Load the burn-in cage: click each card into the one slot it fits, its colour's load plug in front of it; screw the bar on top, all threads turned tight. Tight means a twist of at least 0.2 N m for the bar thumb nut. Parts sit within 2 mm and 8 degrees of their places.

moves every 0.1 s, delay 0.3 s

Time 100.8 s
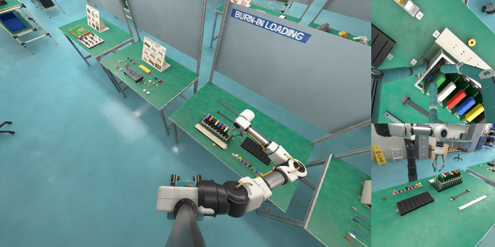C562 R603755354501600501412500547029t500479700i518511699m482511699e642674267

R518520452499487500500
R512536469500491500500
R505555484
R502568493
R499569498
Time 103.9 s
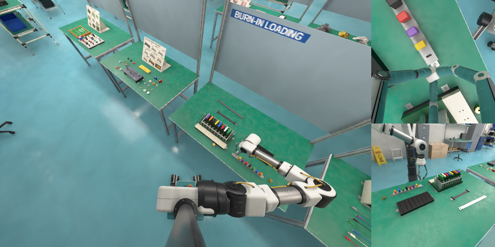C562 R609777330500600500402500520011t500490698i510506698m488508699e645669256

R442498549
R447499545
R458507535
R469515524
R483521513
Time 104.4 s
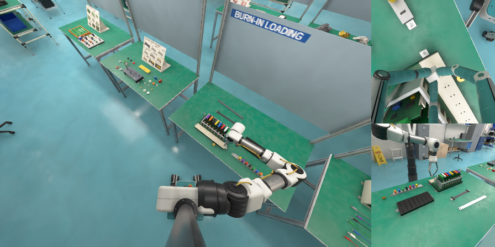C562 R585776351500600500402500519011t500490698i510506698m488508699e634689279

R492521505
R498514501
R499506499
hold
Ri472484486m529479484
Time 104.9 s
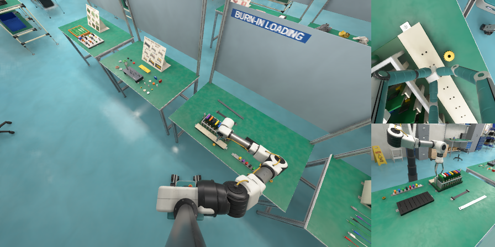C562 R576783359500600499402500520011t500490698i510507698m488508699e628696286

hold
R499500498501500501500
R501502497504500503500
R502505496507501506500
R503507496506501506500
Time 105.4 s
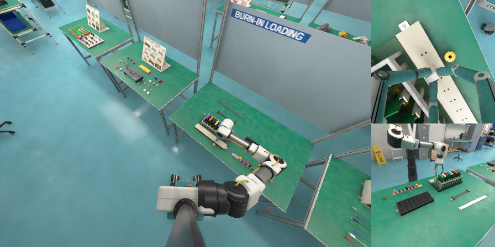C562 R576784360500600500402500519011t500490698i510507698m487508699e628696286

R501509497504501504500
R500510499
R498511499
R499512499
R499514498500500500500
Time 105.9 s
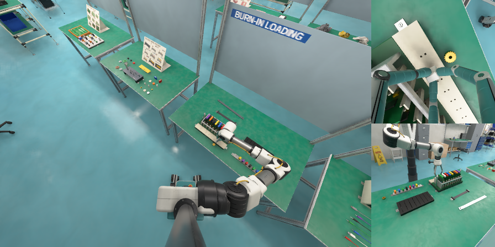C562 R576787359493600507402492520011t500490698i510507698m487508699e631696280

R499513498
hold
Ri472483486m529483486
hold
hold
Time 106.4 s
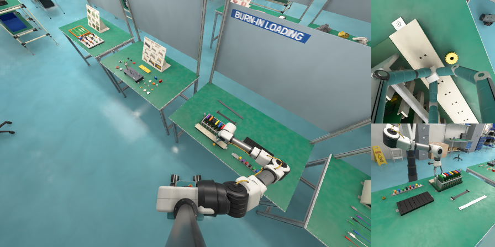C562 R576789360493599508402492520011t500490698i510506698m488508698e631697281

R499503499t500511496i485491494m515491494
R499499499t500499500i500500501m500499500
R499498499i501500500m499500500
Rt500499500i501500500m499500500
Rt500499500i501500500m499500500
R498497499t500498500i501501500m499500500
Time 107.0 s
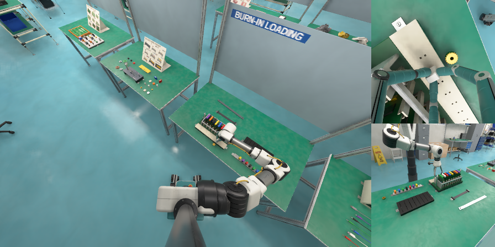C562 R576789360493599507402492520014t500488698i511507699m487509699e631696281

R498489499
R499479498
R504469494t500498500i501500500
R511465488499500499500i502500500
R524471477t500497501i502501500
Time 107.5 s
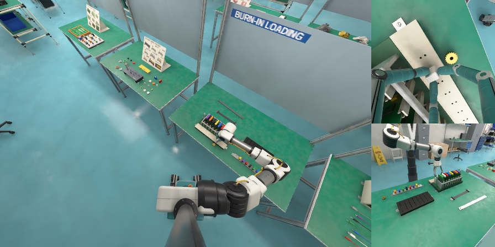C562 R576787359493600507402492520019t500486698i513508699m485509699e631695280

R536481467498499498500i502501500
R547492457498499498500t500498501i502501501m499500501
R553496451497499498500
R556499448497500498500t500499500
R557499448497500498500t500499500
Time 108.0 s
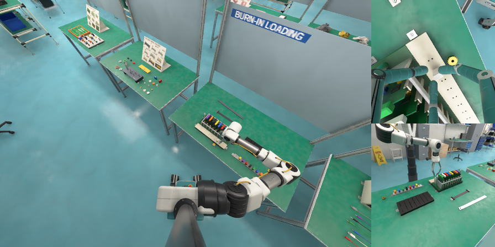C562 R585776351495600506402494520022t500483699i515509699m485509699e639684269

R555499449497500497500
R552500451497499497500
R544508459
R534518468498500499500
R521530480
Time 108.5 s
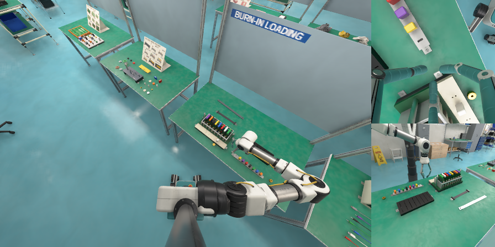C562 R610776330498600502402498520025t500481699i516510700m484510700e646664250

R510537490499500499500
R503535496
R500527499
R499515499
hold
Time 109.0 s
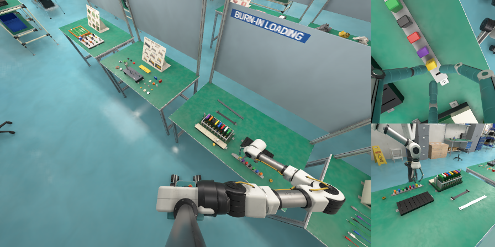C562 R622787320500600500402500519025t500481699i516510700m484510700e646662248

hold
hold
Rt500502500i497498500m503498500
Rt500504500i496497500m505497500
Rt500504500i496497500
